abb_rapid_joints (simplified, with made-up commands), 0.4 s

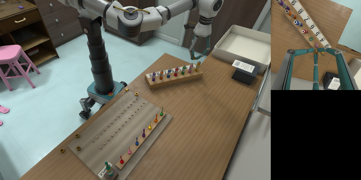R joints 73 5 -70 66 66 -99 -9, 673 38 163, 0 0 -100, 41 91 0, 12, tips 0 -13 198, 10 6 199, -11 6 199. Torso joints 395. Base. Camera 724 -790 724, -31 60 -74, 89 45 -1
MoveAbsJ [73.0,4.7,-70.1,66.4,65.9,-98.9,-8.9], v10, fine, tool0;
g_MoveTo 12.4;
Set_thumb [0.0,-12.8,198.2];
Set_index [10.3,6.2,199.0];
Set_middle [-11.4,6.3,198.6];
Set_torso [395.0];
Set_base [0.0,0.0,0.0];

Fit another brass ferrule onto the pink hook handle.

MoveAbsJ [73.1,4.2,-70.2,66.0,65.7,-98.5,-9.3], v20, fine, tool0;
g_MoveTo 0.0;
Set_thumb [0.0,-0.9,194.3];
Set_index [-6.7,-4.5,191.2];
Set_middle [6.1,-3.6,191.0];
Set_base [-0.1,0.0,0.0];
